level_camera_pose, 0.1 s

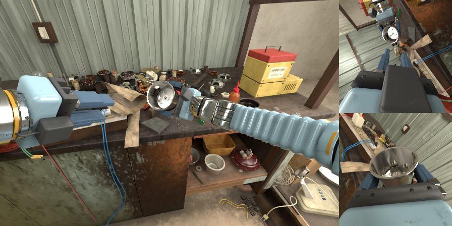R -21 247 455, -79 8 60, 30 -81 50, 88. L -140 162 252, 46 43 78, -58 81 -10, 33. Camera 416, 0 57 82, 100 0 0
R495562364421508560530419550088 L465541313546543578442581490033

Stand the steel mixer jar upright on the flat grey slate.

R493563366422509562538429559078 L459538306545543578442580489033
